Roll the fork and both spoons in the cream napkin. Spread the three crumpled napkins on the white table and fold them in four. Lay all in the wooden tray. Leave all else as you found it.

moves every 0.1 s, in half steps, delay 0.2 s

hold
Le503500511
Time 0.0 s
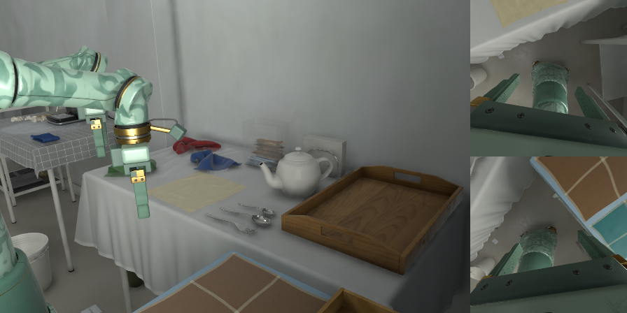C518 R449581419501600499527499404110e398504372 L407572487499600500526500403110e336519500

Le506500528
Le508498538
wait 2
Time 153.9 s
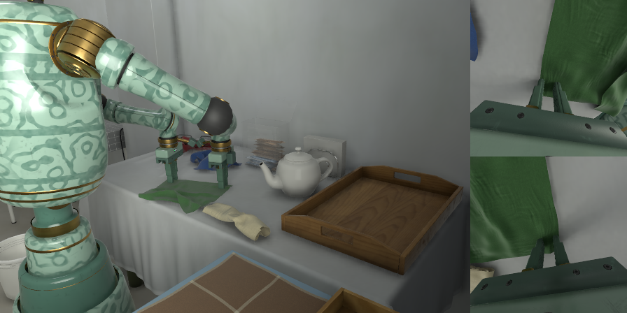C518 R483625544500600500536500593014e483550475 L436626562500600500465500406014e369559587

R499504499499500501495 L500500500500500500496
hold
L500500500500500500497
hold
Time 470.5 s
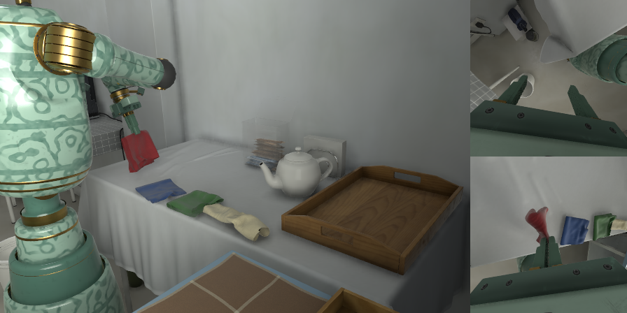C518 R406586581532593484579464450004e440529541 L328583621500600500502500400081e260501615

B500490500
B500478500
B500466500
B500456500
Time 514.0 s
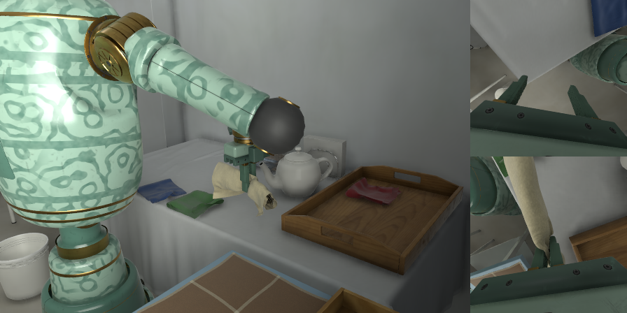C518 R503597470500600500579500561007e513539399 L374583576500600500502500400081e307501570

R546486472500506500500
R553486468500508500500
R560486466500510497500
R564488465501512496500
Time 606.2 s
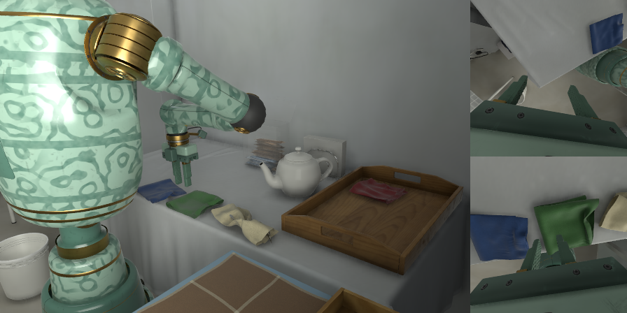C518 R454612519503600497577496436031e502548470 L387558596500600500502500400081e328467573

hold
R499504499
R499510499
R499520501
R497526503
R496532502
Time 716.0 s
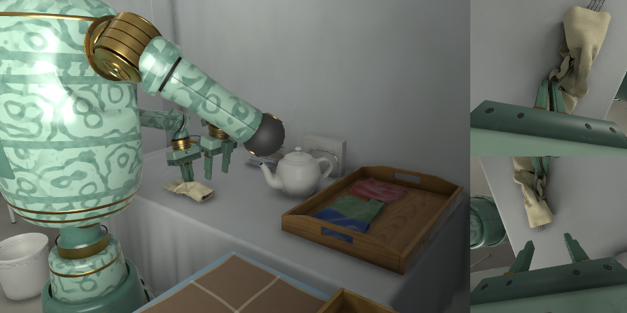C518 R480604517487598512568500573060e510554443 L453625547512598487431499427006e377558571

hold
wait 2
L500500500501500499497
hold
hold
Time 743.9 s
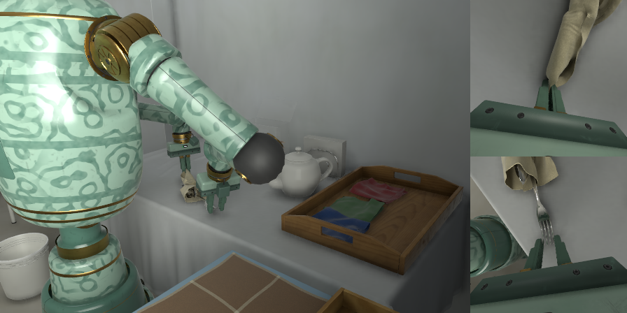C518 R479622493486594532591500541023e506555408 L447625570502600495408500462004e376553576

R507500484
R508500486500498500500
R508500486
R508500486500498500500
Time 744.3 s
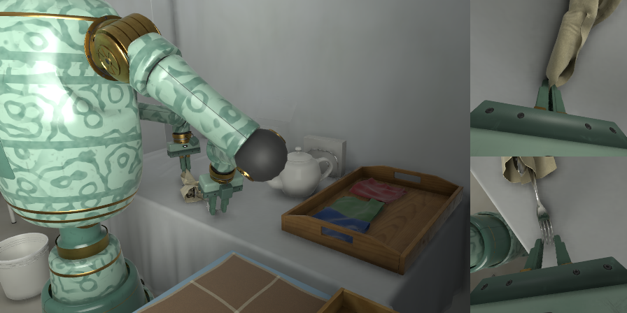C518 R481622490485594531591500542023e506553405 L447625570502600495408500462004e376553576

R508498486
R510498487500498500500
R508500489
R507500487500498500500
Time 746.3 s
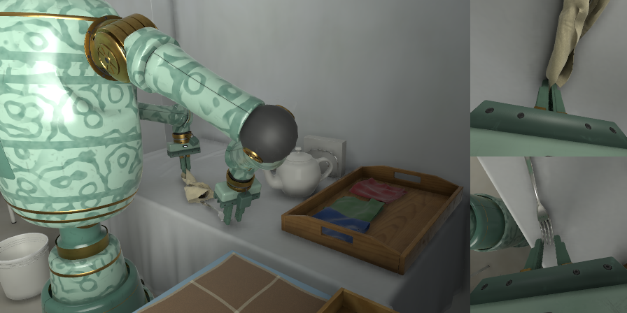C518 R491622476483594530587500549023e509540394 L447625570502600495408500462004e376553576

R507498490500498500500
R507498493500498500500
R506500494
R504500496
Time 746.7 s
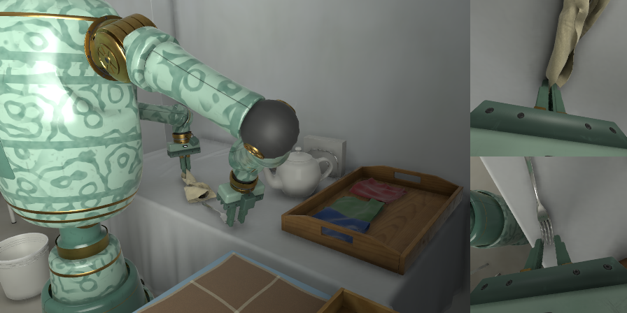C518 R493622473483594530587500550023e509538393 L447625570502600495408500462004e376553576

hold
hold
hold
R501500496500498500500
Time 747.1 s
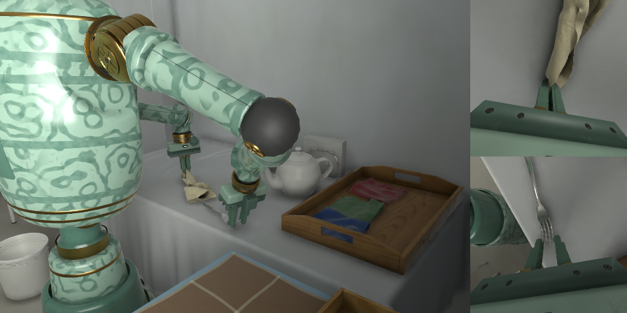C518 R494622472482594530586500551023e510537392 L447625570502600495408500462004e376553576

R504500493
R510500490
R514502486
R517504483500498500500
R519504480
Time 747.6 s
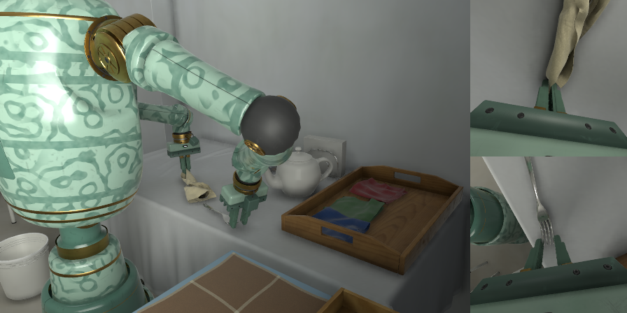C518 R495622471482594530586500551023e510536392 L447625570502600495408500462004e376553576

R521504478499498499500
R519504480499498499500
R518504481500498500500
R515504484500498500500
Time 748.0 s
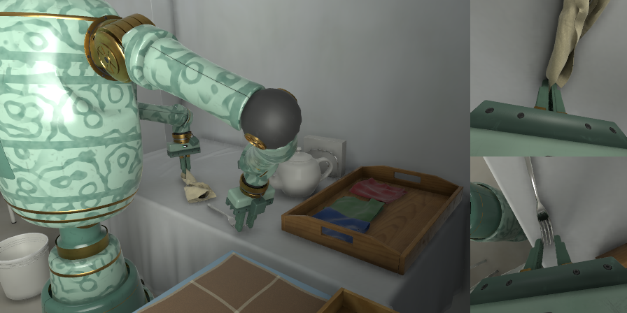C518 R499622467482594529585500552023e510533390 L447625570502600495408500462004e376553576

R512504487
R508502491
hold
hold
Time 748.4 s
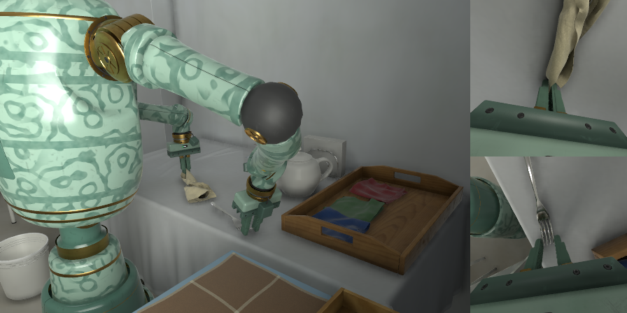C518 R502623464481594529584500554023e510531388 L447625570502600495408500462004e376553576

hold
R499502499500498500508
hold
R499500501
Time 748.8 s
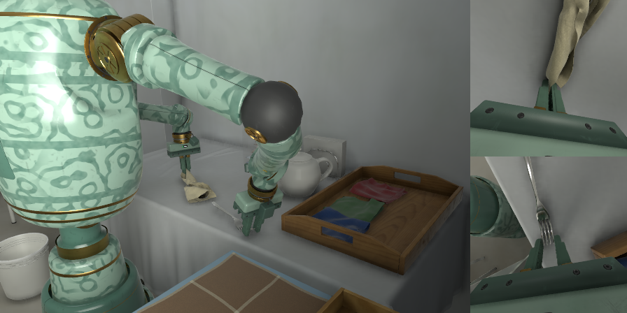C518 R503623463481594529584500554023e510531388 L447625570502600495408500462004e376553576

hold
R500498500500500500509
hold
hold
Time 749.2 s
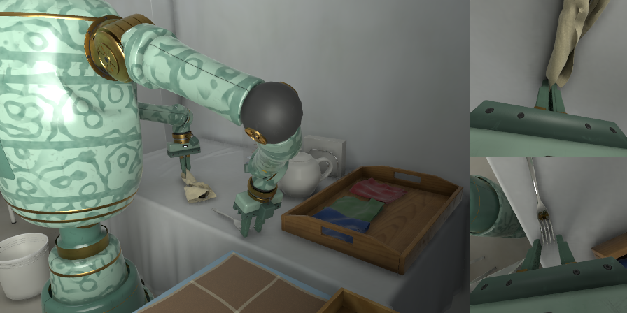C518 R503623463481594529584500554031e510531388 L447625570502600495408500462004e376553576

hold
R500490500499500499503
R500478500499500499506
R501466501499500499500
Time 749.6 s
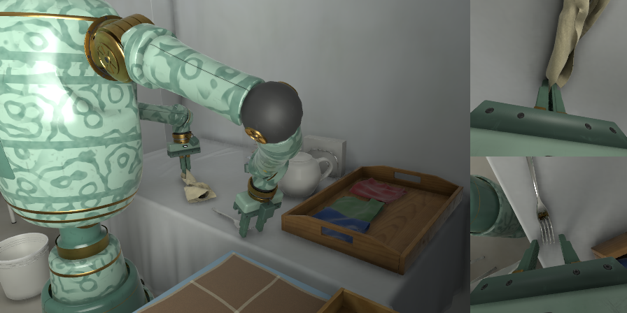C518 R503623463481594529584501554043e510531388 L447625570502600495408500462004e376553576

R501458501497500497504
R501460501497500497500
R500470503497500497504
R497482509
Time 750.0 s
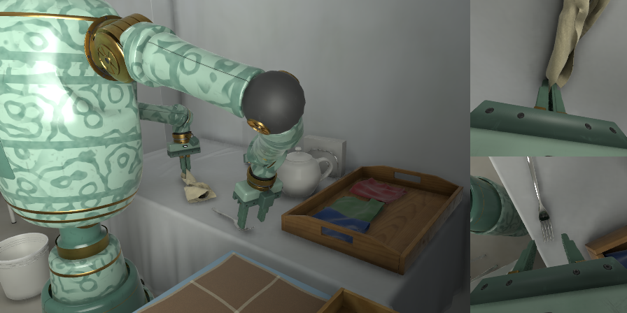C518 R503616463483595527584500554050e510527387 L447625570502600495408500462004e376553576

R493490513499502499503
R485494522497502500500
R480494533497502500504
R474496542499502499500
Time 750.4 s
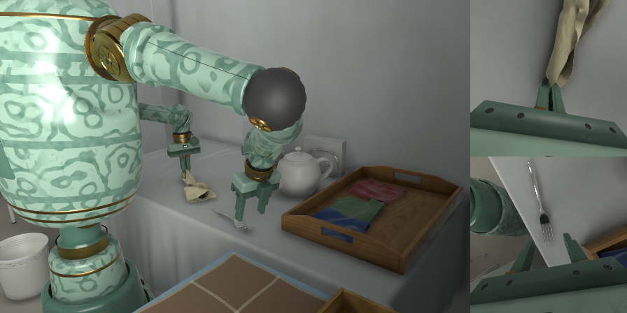C518 R502612465484595526585500553057e511526387 L447625570502600495408500462004e376553576

R468496547499504499504
R463496553499504499500
R463496556499504499504
R462496560499504499500
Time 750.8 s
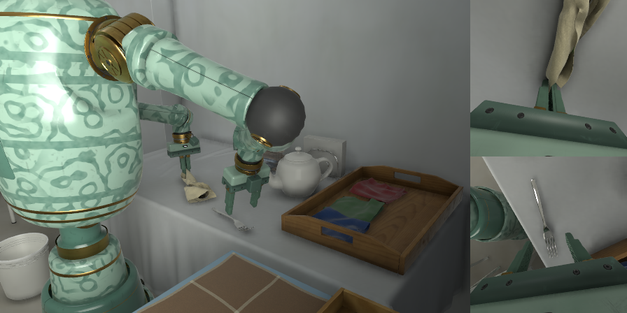C518 R496611475485596525586500551065e512533393 L447625570502600495408500462004e376553576

R460496562499504499504
R459496560499504499500
R462496557499504499504
R463496553497504500500
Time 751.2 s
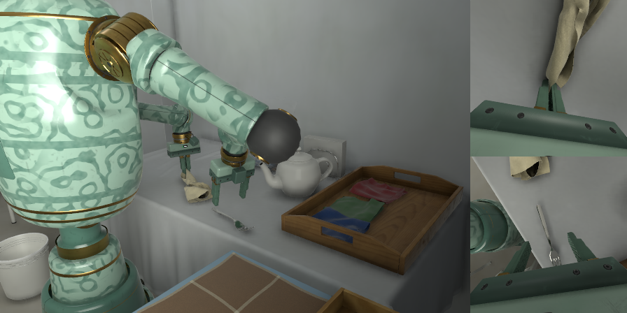C518 R488611488487596524587500549073e512544404 L447625570502600495408500462004e376553576

R466498547499504501504
R470498543500504500500
R477498536500504500504
R482498524
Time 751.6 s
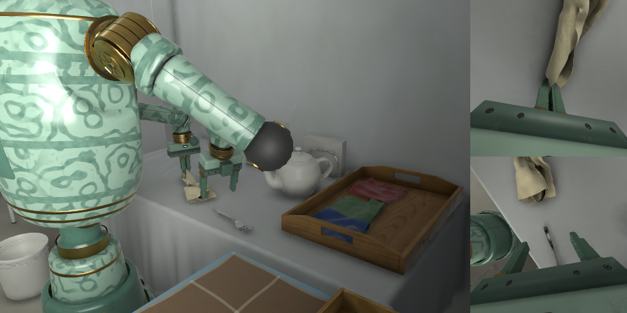C518 R481611499487596523589500546081e511553417 L447625570502600495408500462004e376553576

R489498514
R494500506
hold
hold
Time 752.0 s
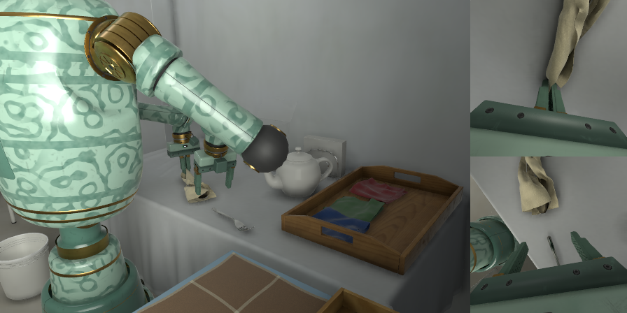C518 R477610504488596523589500545085e509556423 L447625570502600495408500462004e376553576

R500498500
R500498500500500500493
R497502503501502499500
R496508504503504500491
R492514509504504501500
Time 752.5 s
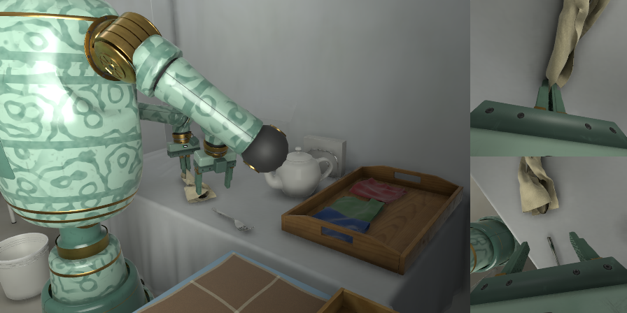C518 R477610504488596523589500545078e509556424 L447625570502600495408500462004e376553576

R490518513506506503493
R489522517509508503500
R489526517510508504493
R488526519510508504500
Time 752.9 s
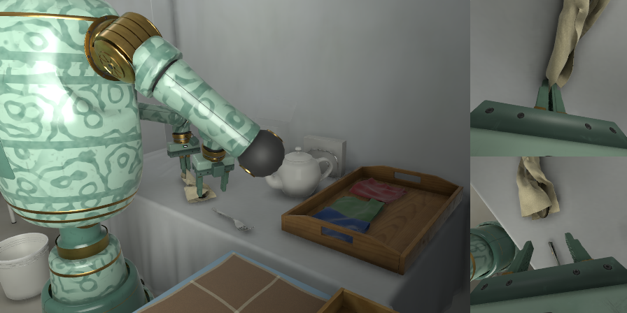C518 R476614506488595527591500541064e507558424 L447625570502600495408500462004e376553576

R486522520509506503493
R486518520506504503500
R489516517504504501500
R489512517
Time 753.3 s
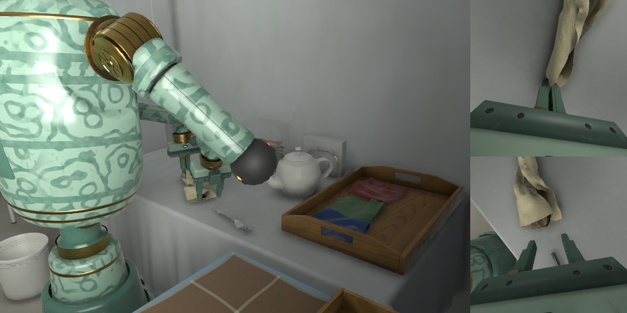C518 R473619510487593534593500537050e504562424 L447625570502600495408500462004e376553576

R491508519
R491504519
R492504520
R492506520
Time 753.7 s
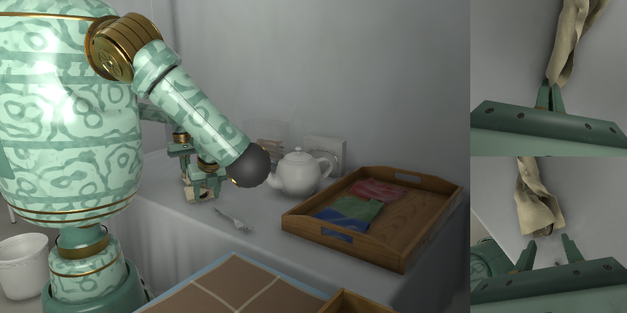C518 R471622514487593535594500535050e501565427 L447625570502600495408500462004e376553576

R493504519
R495504517
R495502514
R495502511
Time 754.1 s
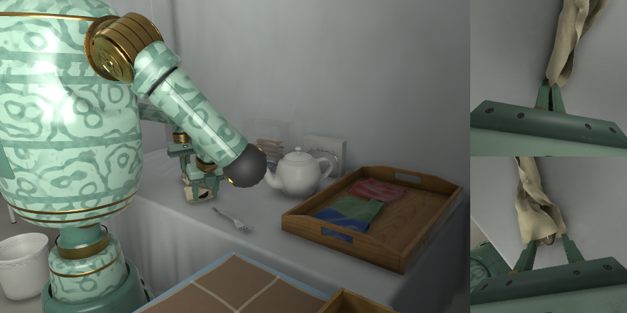C518 R469623519487593535594500535050e499566431 L447625570502600495408500462004e376553576

R497500509
hold
hold
hold
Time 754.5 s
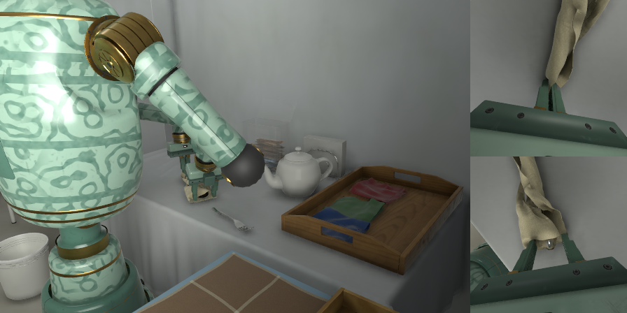C518 R469624521487593535594500535050e499567433 L447625570502600495408500462004e376553576

R500500500500500500497
hold
R499500499500500500497
hold
R500500500500500500497
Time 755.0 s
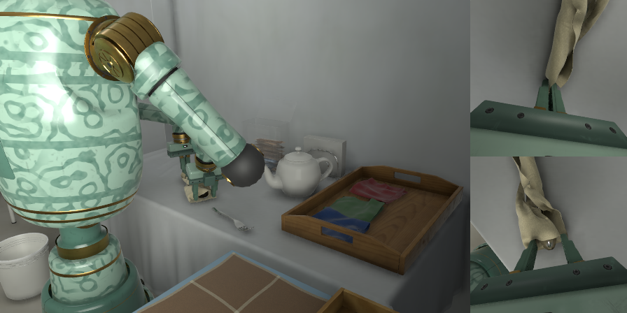C518 R469624521487593535594500535047e498567433 L447625570502600495408500462004e376553576

hold
R500498500500500500497
hold
R500498500500500500497
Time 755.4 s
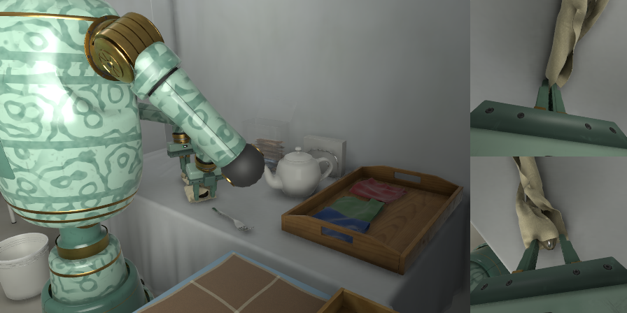C518 R469624521487593535594500535041e498567433 L447625570502600495408500462004e376553576

hold
R499500499500500500497
R499500499
R500500500500500500497
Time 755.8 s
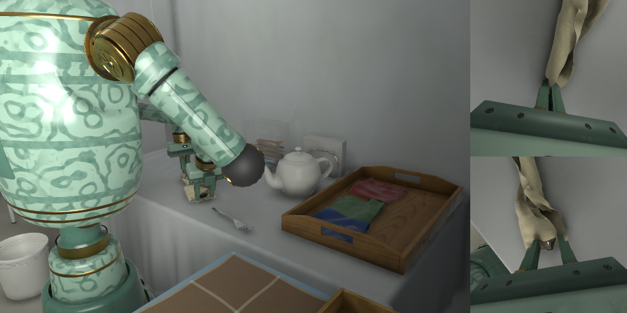C518 R469623521487593535594500535035e499567433 L447625570502600495408500462004e376553576

hold
R500500500500500500497
hold
R499500499500500500497
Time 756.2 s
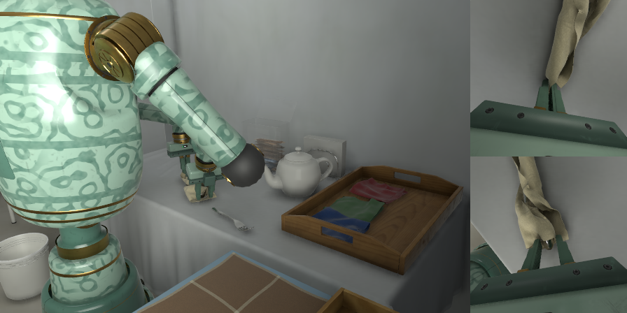C518 R469624521487593535594500535029e499567433 L447625570502600495408500462004e376553576

hold
R500498500500500500497
hold
R500498500500500500497
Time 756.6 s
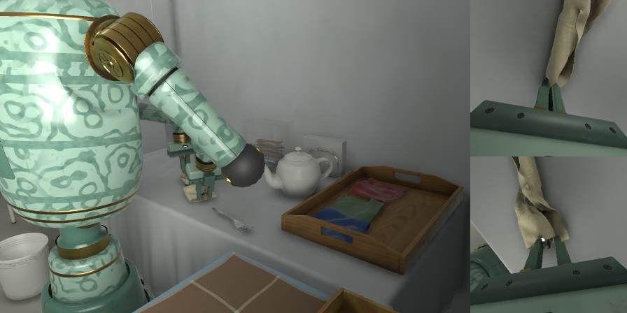C518 R469624521487593535594500535023e498567433 L447625570502600495408500462004e376553576

hold
R500500500500500500497
hold
R500500500500500500497
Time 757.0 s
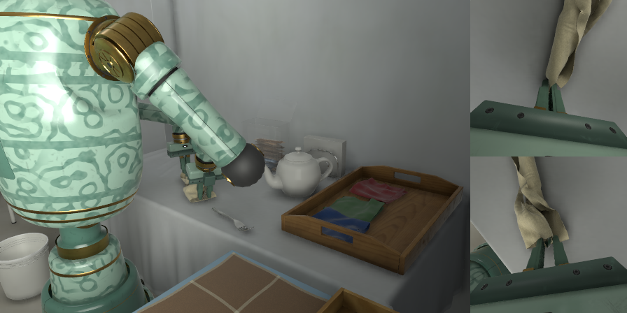C518 R469623521487593535594500535017e499567433 L447625570502600495408500462004e376553576

hold
R499498499500500500497
hold
hold
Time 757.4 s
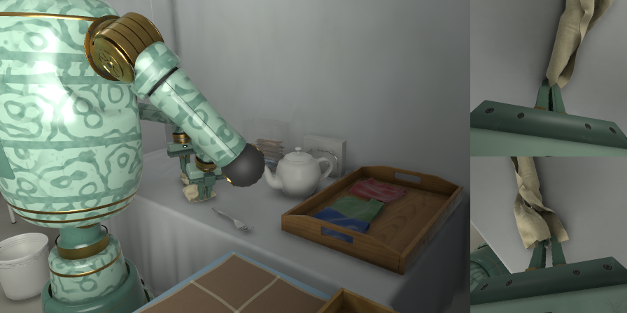C518 R469624521487593535594500535012e499567433 L447625570502600495408500462004e376553576

R500500500
hold
hold
hold
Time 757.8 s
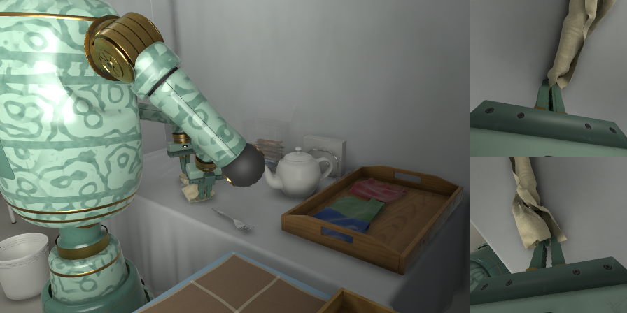C518 R469624521487593535594500535010e499567433 L447625570502600495408500462004e376553576

hold
hold
hold
hold
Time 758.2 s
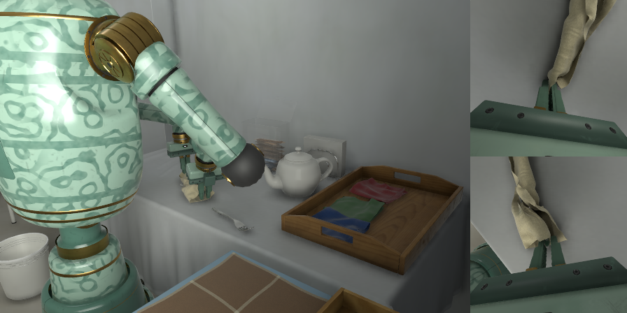C518 R469624521487593535594500535010e499567433 L447625570502600495408500462004e376553576

hold
hold
R500500497
R500500494
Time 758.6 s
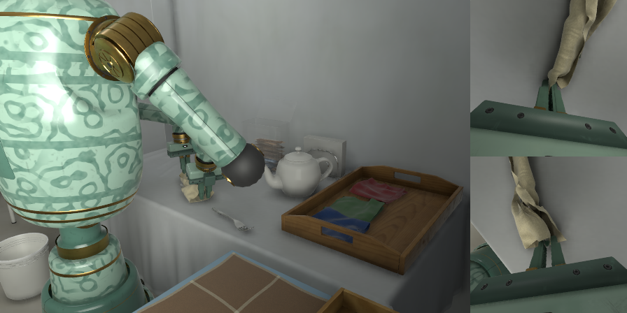C518 R469624521487593535594500535010e499567433 L447625570502600495408500462004e376553576

R501498493
R503498491
R503498491
R503500491
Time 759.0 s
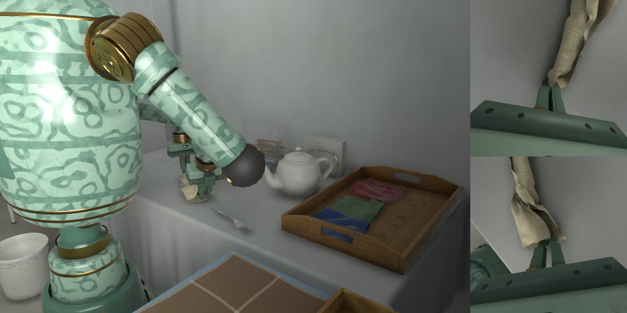C518 R469624520487593535594500535010e499567433 L447625570502600495408500462004e376553576

R503500491
R503498489
R503498489
R504498487
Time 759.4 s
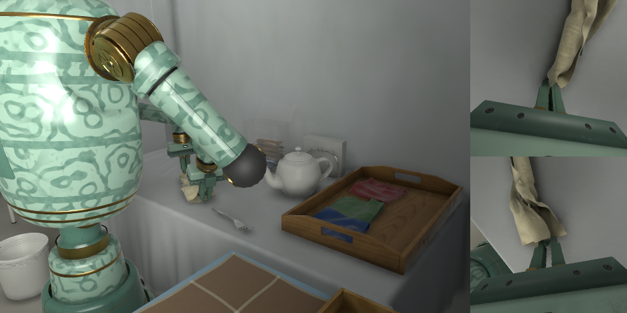C518 R470624518487593535594500535010e499567431 L447625570502600495408500462004e376553576

R504498487500500500496
R504498487500500500508
R505500486
R505500486
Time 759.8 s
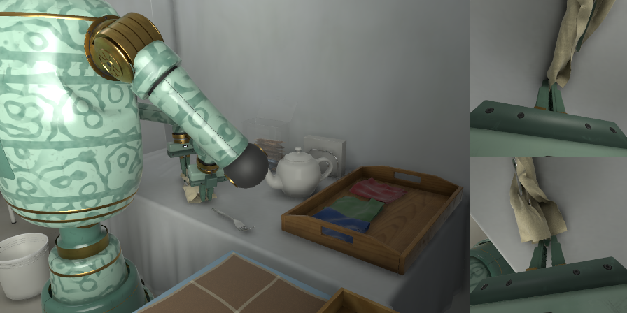C518 R470623516487593535594500535010e500566429 L447625570502600495408500462004e376553576

R504498487
R504498487
R505500486
R507500484
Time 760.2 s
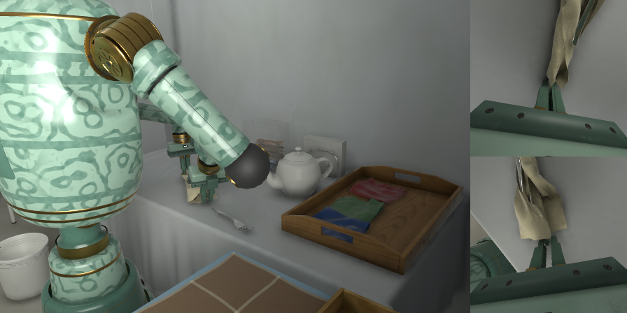C518 R471623514487592536594500535011e501565426 L447625569502600494408500462004e376553575

R505500486
R503498489500500500508
R503498491
R503498491
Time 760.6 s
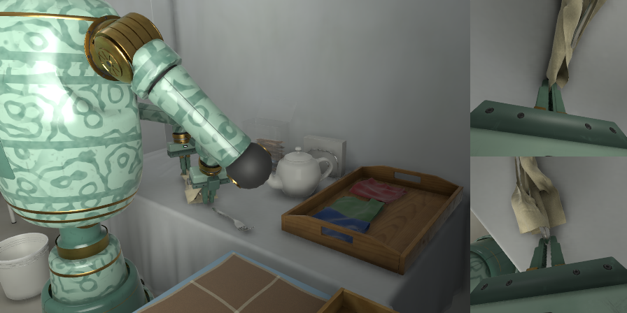C518 R472623511487593535594500535009e502564424 L447625570502600495408500462004e376553576

hold
R501500496
R501500496
hold
